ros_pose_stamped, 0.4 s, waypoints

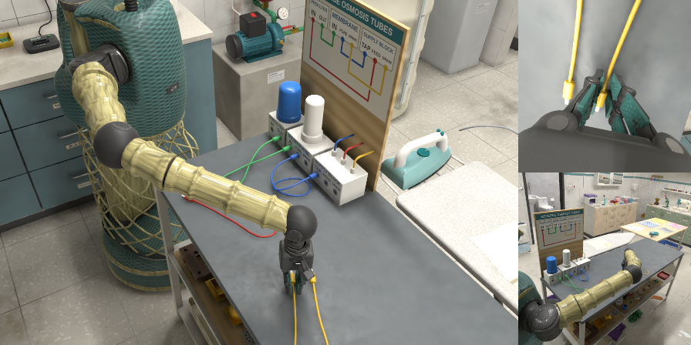R 958 -386 19, -1 0 -100, -79 -62 1, 14. Camera 1343 -1105 1122, -43 62 -66, 82 57 1
pose: {position: {x: 0.9580, y: -0.3858, z: 0.0194}, orientation: {x: 0.899, y: -0.437, z: -0.003, w: 0.002}}
gripper: {position: 0.0139}

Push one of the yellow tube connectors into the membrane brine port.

pose: {position: {x: 0.9571, y: -0.3851, z: 0.0264}, orientation: {x: 0.898, y: -0.439, z: -0.003, w: 0.001}}
gripper: {position: 0.0000}
